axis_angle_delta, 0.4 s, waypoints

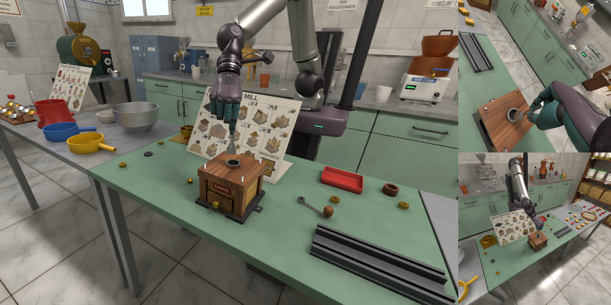R 564 -79 232, 0 0 -100, 88 48 0, 0, tips 15 37 124, 17 56 126, 6 44 65, -9 41 58, -20 39 53. Base. Camera 1019 174 419, -78 -44 -45, -51 86 4

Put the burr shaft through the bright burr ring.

position: -0.1 1.1 -1.8; rotation: 0.18 -0.09 0.98 1.7; thumb: 0.1 1.0 -0.3; index: 0.1 -1.0 -0.3; middle: 0.0 0.0 0.0; ring: 0.0 0.0 0.0; little: 0.1 0.0 0.0
base: 0.0 0.0 0.0
